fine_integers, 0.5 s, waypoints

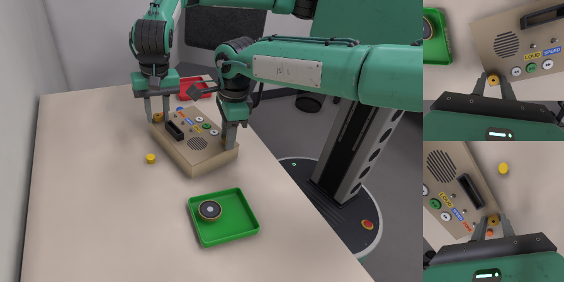R 645 -191 64, 1 1 -100, 97 -25 0, 32. L 541 -20 65, 0 1 -100, -39 -92 -1, 32. Base. Camera 902 397 506, -46 -62 -63, -83 56 6
64517,-19118,6445,-24862,-19187,-132,3242,54101,-1953,6456,-30731,6175,33,3231,0,0,0

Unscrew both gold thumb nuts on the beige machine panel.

64477,-19145,6425,-22873,-21598,-126,42,54127,-1946,6469,-31189,3074,53,31,-4,16,5
